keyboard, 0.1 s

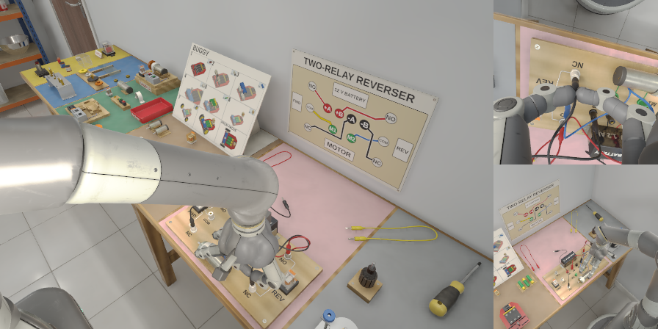R -11 631 357, 1 100 0, -80 0 60, 0, tips 0 -12 158, 30 125 157, 0 10 161, -30 125 157. Base. Camera 1553, -2 66 75, 100 3 0

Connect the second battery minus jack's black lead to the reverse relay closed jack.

> f5 w1 thumb 0 3 -1 index 0 -1 1 middle 0 -5 -3 ring 0 -3 3
